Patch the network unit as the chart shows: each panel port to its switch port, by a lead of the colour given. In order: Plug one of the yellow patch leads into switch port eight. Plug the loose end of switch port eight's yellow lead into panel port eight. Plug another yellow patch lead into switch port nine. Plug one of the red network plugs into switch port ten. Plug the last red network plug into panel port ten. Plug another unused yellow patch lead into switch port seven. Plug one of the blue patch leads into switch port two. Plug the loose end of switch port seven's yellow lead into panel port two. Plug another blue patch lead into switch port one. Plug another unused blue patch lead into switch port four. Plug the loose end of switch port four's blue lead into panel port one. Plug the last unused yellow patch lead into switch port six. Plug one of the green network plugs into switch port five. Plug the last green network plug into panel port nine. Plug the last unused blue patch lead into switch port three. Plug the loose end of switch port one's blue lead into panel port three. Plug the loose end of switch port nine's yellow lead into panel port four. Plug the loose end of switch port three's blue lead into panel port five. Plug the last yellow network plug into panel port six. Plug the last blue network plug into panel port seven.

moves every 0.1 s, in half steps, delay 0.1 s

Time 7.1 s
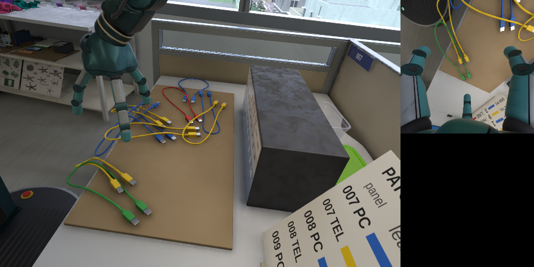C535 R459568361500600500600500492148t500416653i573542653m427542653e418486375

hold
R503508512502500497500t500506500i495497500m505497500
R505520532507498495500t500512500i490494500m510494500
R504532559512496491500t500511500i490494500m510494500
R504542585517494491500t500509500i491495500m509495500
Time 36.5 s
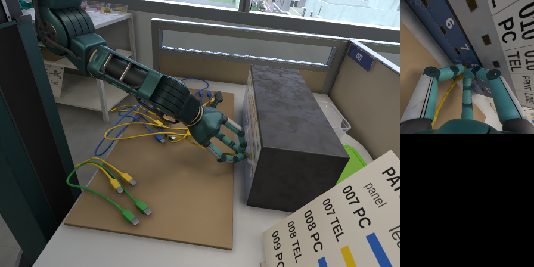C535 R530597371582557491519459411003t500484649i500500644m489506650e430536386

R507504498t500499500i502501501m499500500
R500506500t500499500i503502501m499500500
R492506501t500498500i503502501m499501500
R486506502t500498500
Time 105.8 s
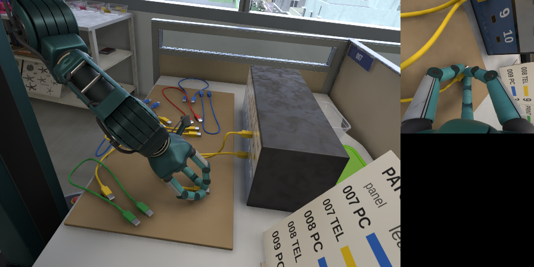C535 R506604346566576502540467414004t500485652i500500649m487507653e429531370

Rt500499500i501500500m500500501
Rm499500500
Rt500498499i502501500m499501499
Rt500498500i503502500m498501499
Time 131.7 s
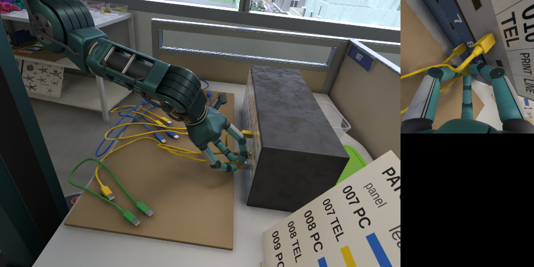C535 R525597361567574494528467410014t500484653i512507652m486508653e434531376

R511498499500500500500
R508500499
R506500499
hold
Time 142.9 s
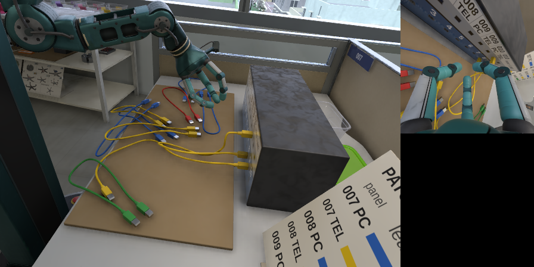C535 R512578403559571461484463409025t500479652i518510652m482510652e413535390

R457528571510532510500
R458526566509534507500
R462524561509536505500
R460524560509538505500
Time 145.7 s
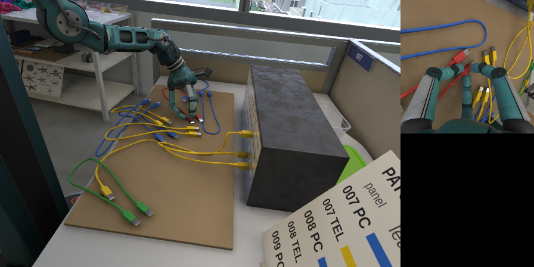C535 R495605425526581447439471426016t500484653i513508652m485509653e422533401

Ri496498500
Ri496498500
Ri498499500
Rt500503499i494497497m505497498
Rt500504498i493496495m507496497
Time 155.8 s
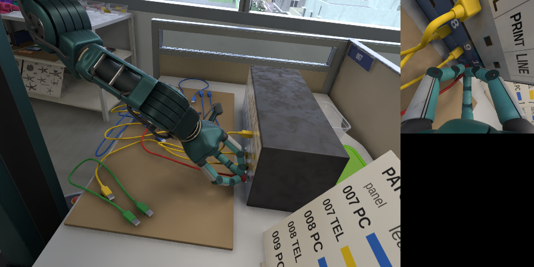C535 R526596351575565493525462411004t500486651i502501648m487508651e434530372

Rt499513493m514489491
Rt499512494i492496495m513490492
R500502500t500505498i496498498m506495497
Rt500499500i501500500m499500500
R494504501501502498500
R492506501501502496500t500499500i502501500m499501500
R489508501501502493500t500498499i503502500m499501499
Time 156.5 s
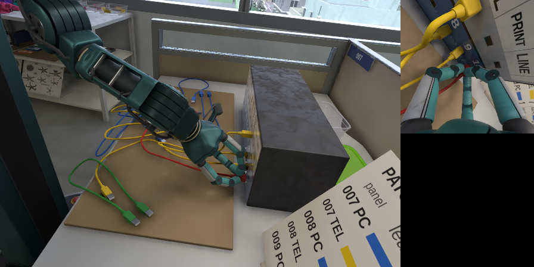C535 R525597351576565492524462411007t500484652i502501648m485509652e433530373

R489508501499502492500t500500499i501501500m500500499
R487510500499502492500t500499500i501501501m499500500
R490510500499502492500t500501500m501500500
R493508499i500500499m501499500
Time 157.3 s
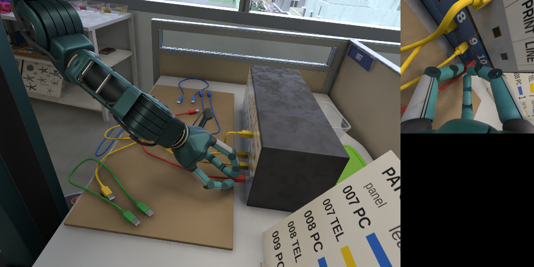C535 R522599351580559491519459411010t500483651i506504649m486508651e429532374

Rt500502501
Rt500504500m503498500
Rt500505500m505497500
Rt500505500m505497500
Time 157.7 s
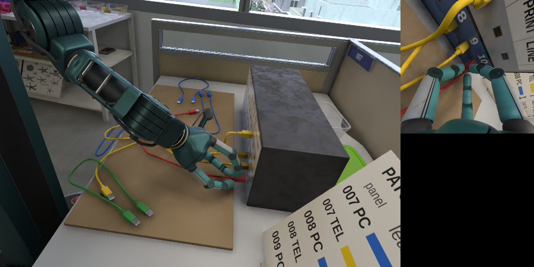C535 R522599351580559491519460411013t500485652i512507652m486508653e429532374

Rt500499500
Rt500502499i498499499m502499499
Rt500508496i491495496m508495495
Rt500512495i488493493m511493493
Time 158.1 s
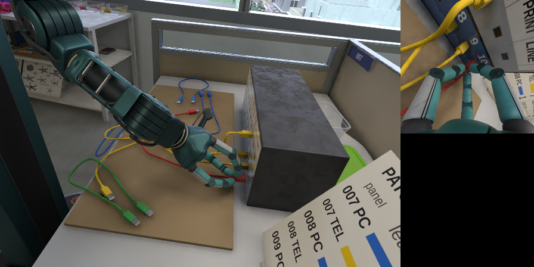C535 R522599351580559491519460411010t500486653i512507653m490506653e429532374

Rt500510495
Rt500511494i487493492m513493492
Rt500512494i486492492m515492491
Rt500514493i485491491m516491489
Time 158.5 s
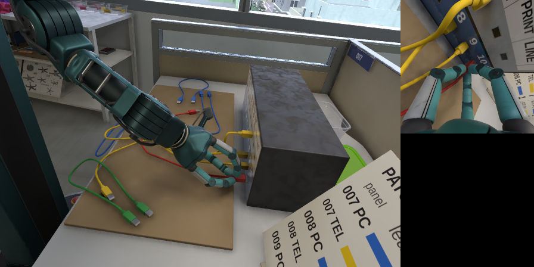C535 R522599351580559491519459411006t500488652i510506651m490506652e429532374

hold
Rt500509495i491495495m511494493
Rt500505497i496498498m506496496
hold
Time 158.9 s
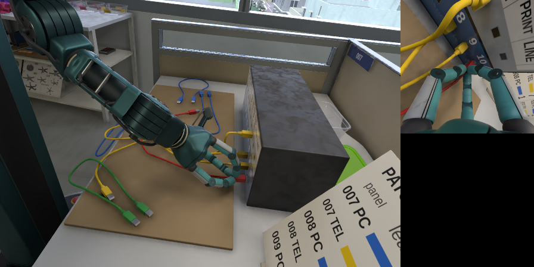C535 R522599351581558491519459411004t500489652i508505651m491505652e429532374

hold
hold
R502500501
R504498501
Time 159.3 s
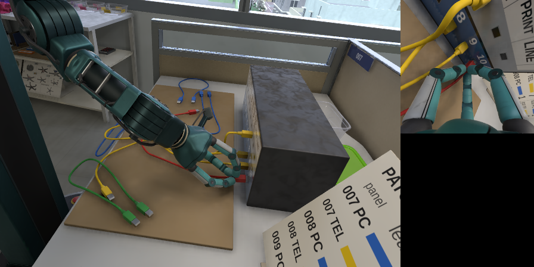C535 R522599351580559491519459411005t500488652i508505651m490506652e429532374

R507498501
R511498499t500506498
R514496498
R518496496
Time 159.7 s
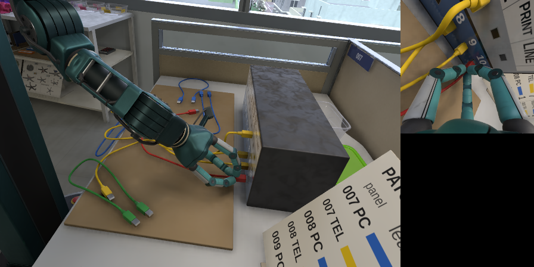C535 R522598351580559491519460410005t500488652i508504650m490506652e429532374

R522494497
R527492495500500497500
hold
hold
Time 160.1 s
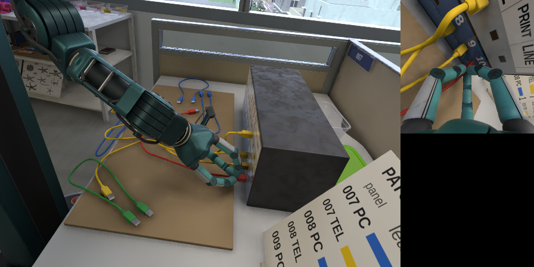C535 R523598351579560491520461410005t500488653i507504650m489506652e430531374

hold
hold
hold
R522492492
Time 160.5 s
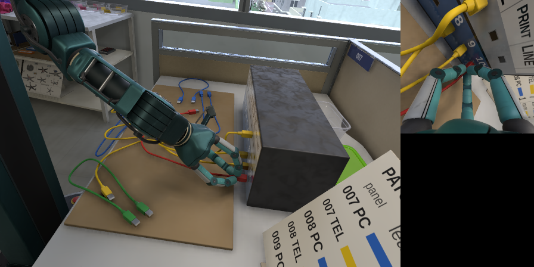C535 R523598351579560491520461410005t500488653i507504650m489506652e431531374

hold
R522492492
hold
hold
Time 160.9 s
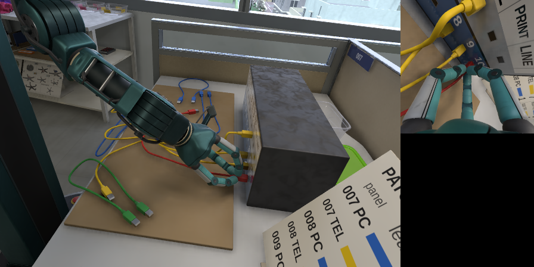C535 R524597351580560491519460410004t500488652i506504650m489506652e431531374

R515496497
hold
hold
hold
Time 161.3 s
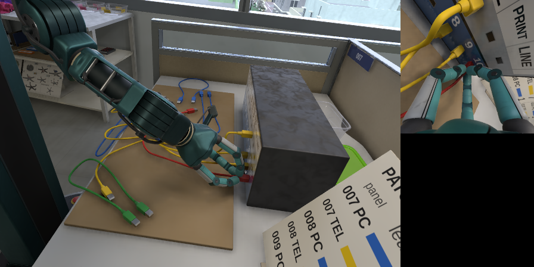C535 R524597351580560491520460410004t500488652i506503650m489506652e431531373

R510498497
R503502500
R500504500
R500504500
R500504500t500503498i501500500m504497498
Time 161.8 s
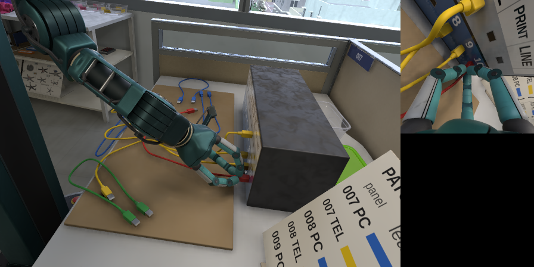C535 R524598351580559491519460410004t500489652i506504650m489506652e431531374

Rt500497500i505503502m499501500
R500502500t500494500i508505503m495503501
Rt500494500i508505502
Ri505503501m495503500
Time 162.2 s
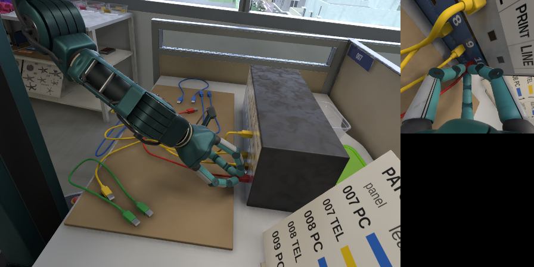C535 R524598351580559491519460410010t500486652i510506651m488507652e430531374

Rm498501500
hold
hold
R497498500
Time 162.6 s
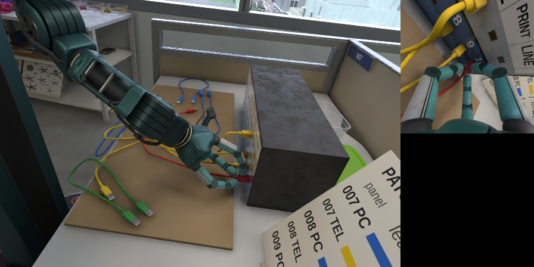C535 R524598351580559491519460410019t500482652i515509652m484509653e430531374

R493496499t500498500i502501500m498501500
R484490500
R478480503t500498500i502501500
R471462505
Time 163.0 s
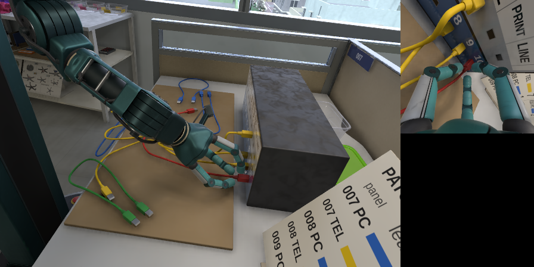C535 R522596351580559491519460410023t500480652i517510652m483510653e429532375

R471446505
R476452504
R486466502
R494482501
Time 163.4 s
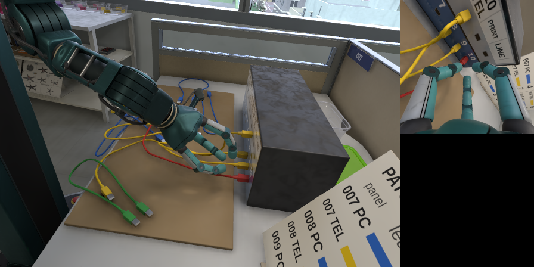C535 R516587352580559491519460410024t500480652i517510652m482510653e421534379

R501492498
R503498500
R502498501
hold
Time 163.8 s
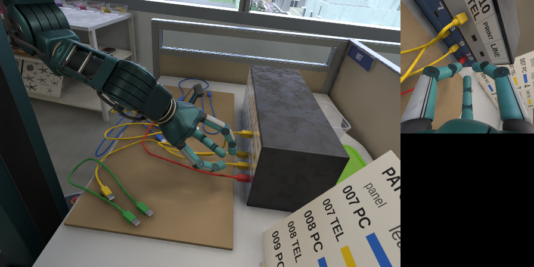C535 R516585351580559491519460410024t500480652i517510652m482510653e420534380

hold
R499482512503494502500
R496462528509486505500
R492444549512476507500
R487440568513470510500
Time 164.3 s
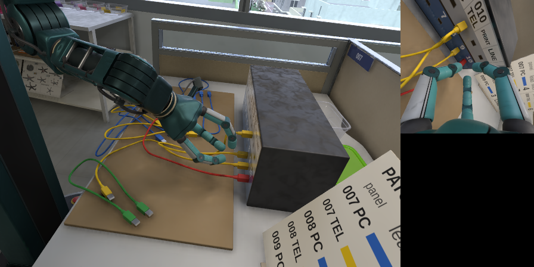C535 R515581354580560496524463410024t500480652i517510652m482510653e421534380

R486452586511466511500
R486472598510466510500
R486494601508468506500
R485510603508470506500
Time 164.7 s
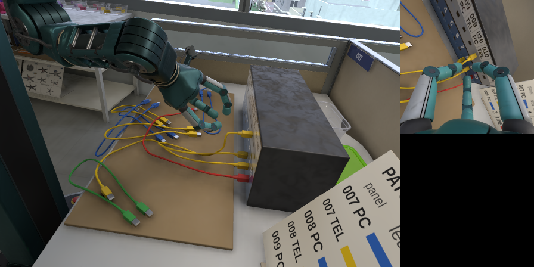C535 R512571372573566519547472416024t500480652i517510652m482510653e422534381

R482522603506474505500
R478530599503478505500
R471538595501480506500
R467544591496482505500
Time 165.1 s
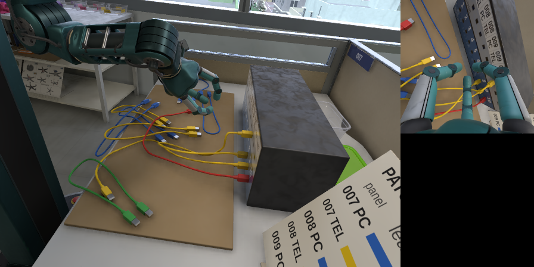C535 R508576395565567535563478426024t500480652i517510652m482510653e419535384

R459544587489486504500
R453542585486488504500
R446536582486488502500
R440532580484486500500
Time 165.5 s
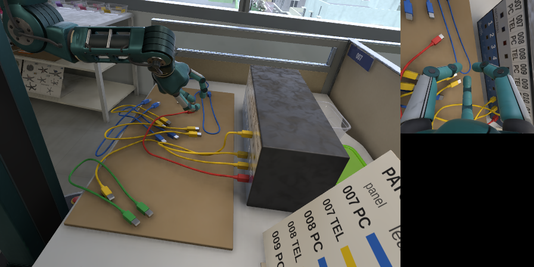C535 R499585414559572536571475435024t500480652i517510652m482510653e412535388

R445524566486488502500
R458516546490492500500
R473510527493494499500
R486504514
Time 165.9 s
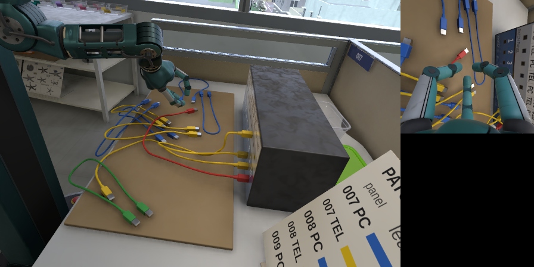C535 R488591428556576533576469443024t500480652i517510652m482510653e404535388

R494502508
hold
R500500500
hold
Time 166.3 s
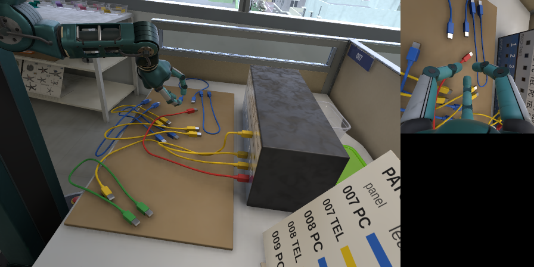C535 R486591430555577533577468445024t500480652i517510652m482510653e403535387

hold
R524522514
R546544526500502500500
R546550526
R532544518
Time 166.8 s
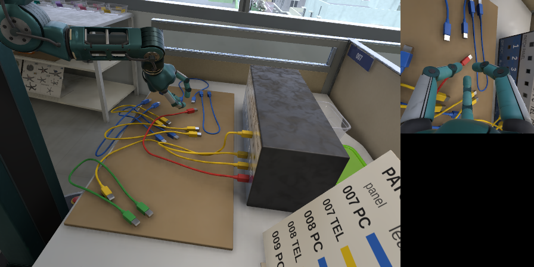C535 R490596433556576533577468444024t500480652i517510652m482510653e409536389

R520538510
R509532505
R502520501
hold
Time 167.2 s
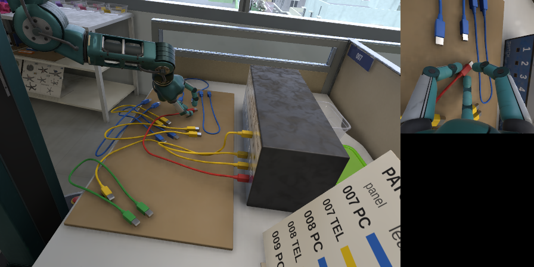C535 R495604436556576533577468444023t500481652i517510652m482510652e416535391

Rt500503501i496498500m504498500
hold
Rt500503501i496498500
R504508498i496497500m500500501
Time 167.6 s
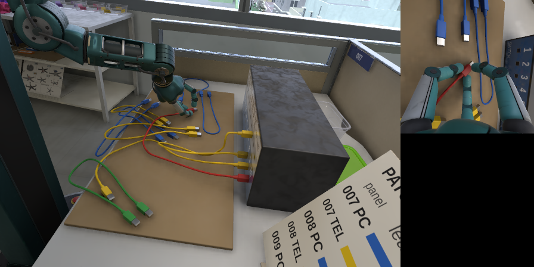C535 R495605436556576533577468444018t500483652i515509652m485509652e416535391

Rt500498500i496498500
Ri496497500
Ri495497500m499500500
Ri495497500
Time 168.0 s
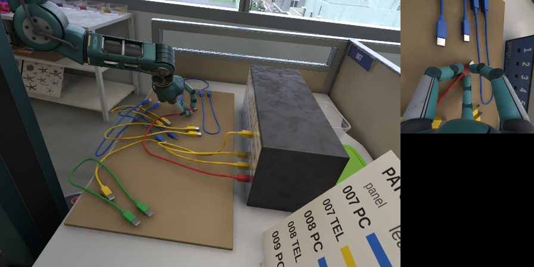C535 R495605436556576533577468444014t500483652i511506653m486508653e416535391

Rt500498501i495497500
Rt500500501i496498498m503498499
Rt500504498i493496495m508495496
Ri493496495
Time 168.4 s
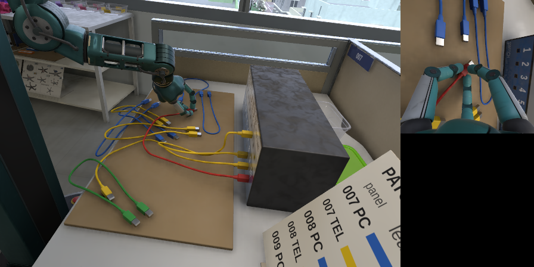C535 R495604436556576533577468444013t500482652i508505653m485509652e416535391

hold
Rt500503499
hold
R500510497
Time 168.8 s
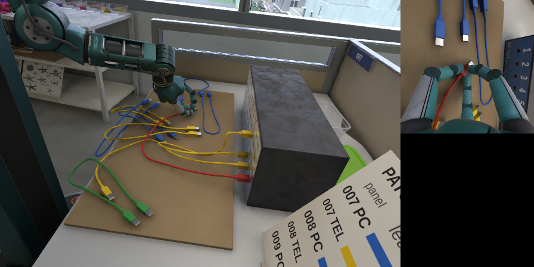C535 R496605436556576533576468444011t500483651i508505652m487507651e416535391

hold
hold
R498502499
R498494499
R500488500
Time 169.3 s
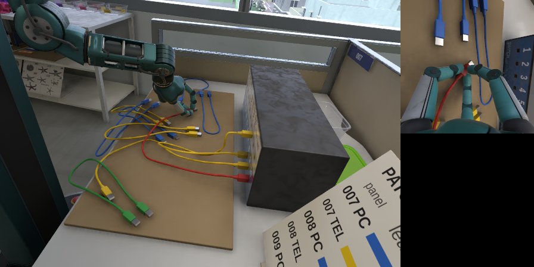C535 R496605436556576533576468444010t500483651i507504652m487507651e416535391

R501484498t500505498i495497497m508495496
R501482498t500507497m509494495
R500480500t500508497m509494495
R501478498500502500500i498499499m509494495
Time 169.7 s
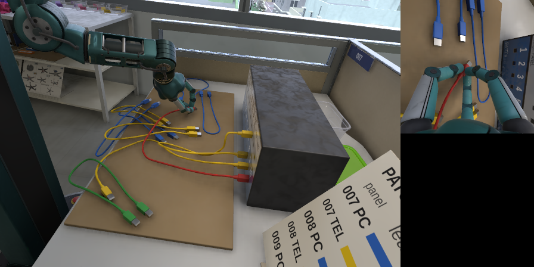C535 R496602436556577532577468444006t500483651i503502649m488507651e416535390

R501472496501502498500m509493495
R500466490501504498500m509493495
R502456481501506496500m509493495
R505446468502510494500i499499500m509492495
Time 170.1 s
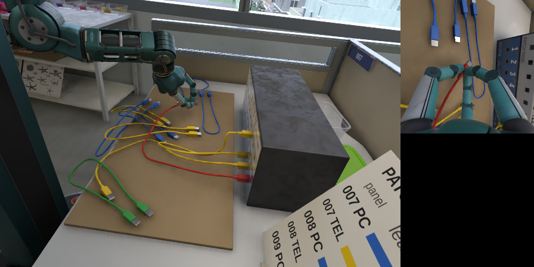C535 R496596435557576532575468443006t500483652i503502650m488507651e413535390

R506438457503514492500m508492495
R509430443503518490500t500508496i498499499m509491494
R511420435504522485500t499509495i497498498m511490492
R510418432504524485500t499511495i496497498m512489492
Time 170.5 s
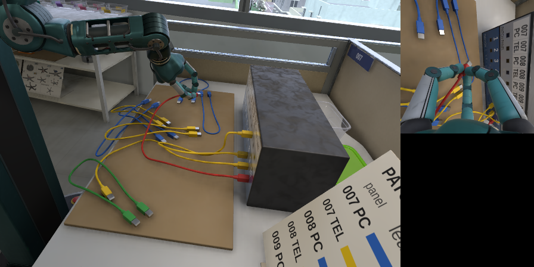C535 R498582425564572528568465435006t500483652i503502650m488507652e407536388

R509422428504524488500i495497497m512488491
R507440417502524491500i496497497m512488491
R507462404501524493500t499511494m512488491
R506482395498522496500t499511494i497498498m512488491
